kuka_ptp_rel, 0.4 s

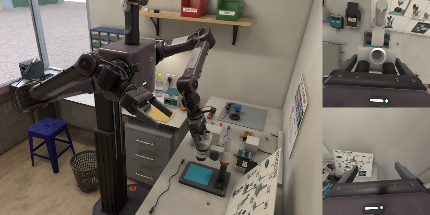R joints 102 128 -62 140 -57 3 -79, 399 -442 526, 90 -6 -42, 2 -98 19, 110. L joints 113 -4 -119 101 -61 -3 14, 453 -61 223, 35 0 -94, 0 -100 0, 110. Torso joints 829. Base. Camera 649 -1051 904, -34 82 -46, 92 40 3

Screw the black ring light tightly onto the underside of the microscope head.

R: PTP_REL {A1 0.06, A2 0.09, A3 0.04, A4 0.06, A5 -0.03, A6 0.07, A7 0.01}
L: PTP_REL {A1 2.74, A2 1.31, A3 2.88, A4 2.66, A5 -2.31, A6 1.94, A7 1.31}
